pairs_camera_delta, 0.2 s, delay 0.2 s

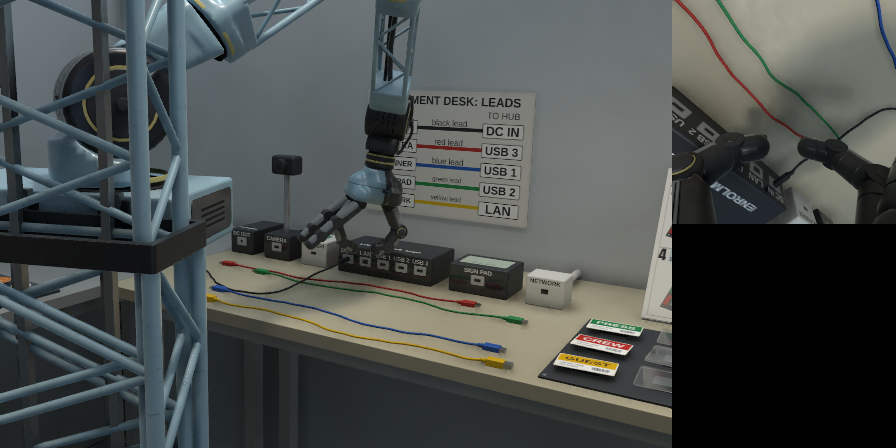R 57 57 1505, -17 97 17, -94 -11 -32, 27, tips 0 -27 158, 30 124 157, 0 24 161, -30 124 157. Camera 419, 2 -98 -19

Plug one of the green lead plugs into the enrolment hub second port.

position x=+26 y=+15 z=-35 rotation rx=+3.6 ry=-23.2 rz=-7.9 thumb thumb_x=+0 thumb_y=+0 thumb_z=+0 index index_x=+0 index_y=+0 index_z=+0 middle middle_x=+0 middle_y=+0 middle_z=+0 ring ring_x=+0 ring_y=+0 ring_z=+0
